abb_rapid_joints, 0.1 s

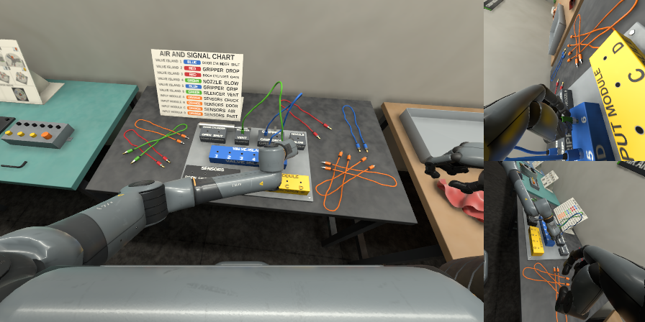R joints 92 147 -106 128 127 -54 -56, 325 -474 312, 1 -1 -100, 77 64 0, 10, tips 17 28 108, 26 65 109, 6 43 75, -13 40 66. L joints 40 10 -74 76 -4 -45 19, 560 -154 87, 53 18 -83, -39 92 -6, 6, tips 18 -39 123, 25 -63 126, 6 -59 125, -15 -74 122. Torso joints 774. Base. Head 0 57. Camera 119 0 715, 54 0 -84, 0 -100 0
T_ROB_R: MoveAbsJ [91.6,146.6,-106.5,128.5,127.2,-53.8,-55.8], vmax, fine, tool0;
T_ROB_R: g_MoveTo 9.9;
T_ROB_R: Set_thumb [16.8,27.6,107.8];
T_ROB_R: Set_index [25.6,64.5,108.7];
T_ROB_R: Set_middle [5.6,43.4,75.2];
T_ROB_R: Set_ring [-13.1,40.3,66.4];
T_ROB_L: MoveAbsJ [40.5,9.5,-74.2,75.6,-4.4,-45.3,19.2], vmax, fine, tool0;
T_ROB_L: g_MoveTo 5.8;
T_ROB_L: Set_thumb [17.5,-38.5,122.7];
T_ROB_L: Set_index [24.9,-63.2,126.1];
T_ROB_L: Set_middle [5.6,-58.5,124.8];
T_ROB_L: Set_ring [-15.0,-74.2,121.5];
Set_torso [773.6];
Set_base [0.0,0.0,0.0];
Set_head [0.0,57.3];

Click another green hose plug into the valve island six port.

T_ROB_R: MoveAbsJ [91.6,146.5,-106.5,128.4,127.1,-53.8,-55.7], vmax, fine, tool0;
T_ROB_R: g_MoveTo 10.3;
T_ROB_R: Set_thumb [17.5,28.1,107.3];
T_ROB_R: Set_index [25.5,64.4,108.6];
T_ROB_R: Set_middle [5.6,43.5,75.4];
T_ROB_R: Set_ring [-13.3,40.9,66.2];
T_ROB_L: MoveAbsJ [38.0,10.2,-73.8,75.2,-10.7,-41.3,22.4], vmax, fine, tool0;
T_ROB_L: g_MoveTo 0.0;
T_ROB_L: Set_thumb [20.5,-59.5,114.4];
T_ROB_L: Set_index [24.6,-58.4,125.0];
T_ROB_L: Set_middle [5.6,-44.6,116.9];
T_ROB_L: Set_ring [-15.1,-75.0,121.6];
